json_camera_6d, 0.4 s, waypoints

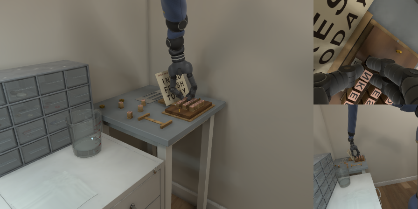R 136 -38 1091, 22 89 40, 97 -14 -21, 6, tips 0 -15 177, 15 10 176, -15 16 178. Base. Camera 409, -1 -93 -36
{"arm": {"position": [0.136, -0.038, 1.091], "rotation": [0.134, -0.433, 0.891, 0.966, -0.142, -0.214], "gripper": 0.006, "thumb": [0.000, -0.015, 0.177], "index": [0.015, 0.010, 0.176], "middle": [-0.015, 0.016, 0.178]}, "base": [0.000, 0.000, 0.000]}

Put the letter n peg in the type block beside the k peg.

{"arm": {"position": [0.137, -0.038, 1.091], "rotation": [0.133, -0.433, 0.891, 0.966, -0.143, -0.214], "gripper": 0.007, "thumb": [0.000, -0.016, 0.177], "index": [0.015, 0.010, 0.176], "middle": [-0.015, 0.018, 0.178]}, "base": [0.000, 0.000, 0.000]}
